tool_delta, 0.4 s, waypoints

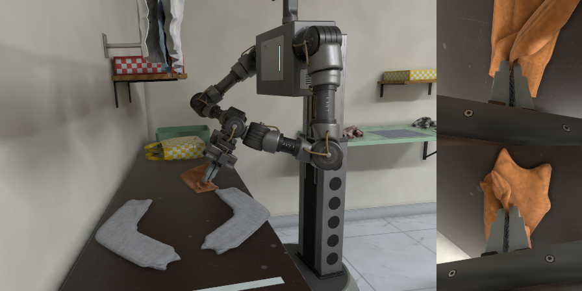R -31 332 1309, -48 87 -15, 88 45 -17, 3. L -53 333 1019, -52 84 -14, 81 53 25, 3. Base. Camera 1162, -1 20 98, 100 4 0

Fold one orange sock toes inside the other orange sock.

R500500501500500500501 L499501501500500500501 B500500500
